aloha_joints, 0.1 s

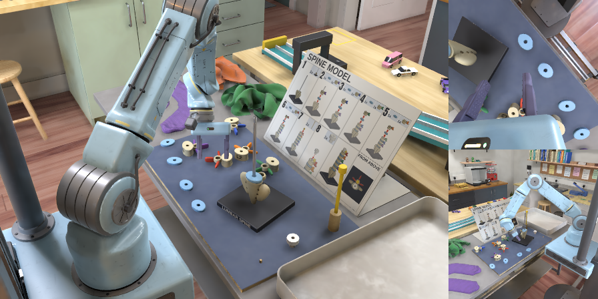R joints -30 50 17 103 -44 72 -16, 391 264 128, -26 -44 -86, -86 51 0, 60. Torso joints 573. Base. Camera -49 -666 871, 39 72 -58, 87 -49 -2
[-0.531, 0.881, 0.304, 1.799, -0.760, 1.262, -0.285, 0.83, 0.573, 0.000, 0.000, 0.000]

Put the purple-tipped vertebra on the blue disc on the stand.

[-0.549, 0.975, 0.306, 1.605, -0.621, 1.355, -0.158, 0.83, 0.573, 0.000, 0.000, 0.000]
